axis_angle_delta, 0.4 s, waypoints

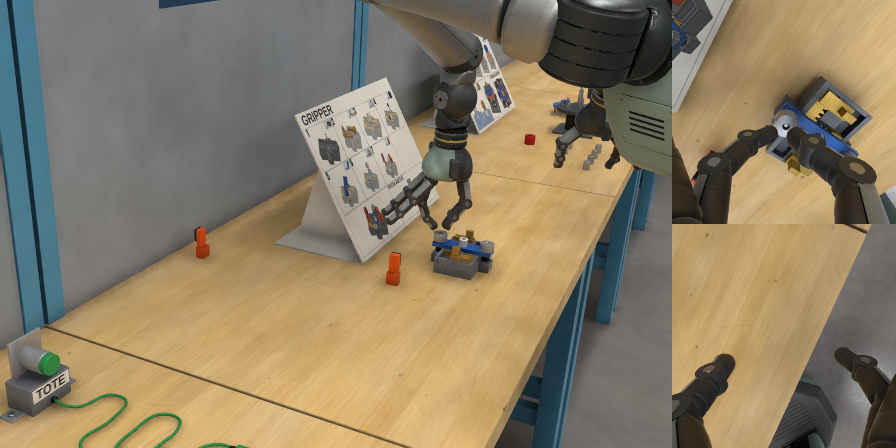R 501 -248 145, 35 -18 -92, -44 -90 0, 89, tips 0 -54 146, 23 103 129, 0 53 147, -23 102 129. L 474 130 81, 1 2 -100, -37 -93 -2, 7, tips 0 12 145, 23 -101 130, 0 -13 148, -23 -101 130. Base. Camera -632 969 619, 81 -45 -37, -47 -88 4

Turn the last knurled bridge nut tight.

right position: 0.0 0.0 -0.1; gripper: 8.9; thumb: 0.0 0.0 0.0; index: 0.0 -0.1 0.0; middle: 0.0 0.0 0.0; ring: 0.0 0.0 0.0
left position: -0.2 -0.1 0.0; rotation: -0.01 -0.02 1.00 53.5; gripper: 0.5; thumb: 0.0 -0.1 0.0; index: 0.0 -0.2 -0.2; middle: 0.0 0.2 -0.1; ring: 0.0 -0.2 -0.2
base: 0.0 0.0 0.0
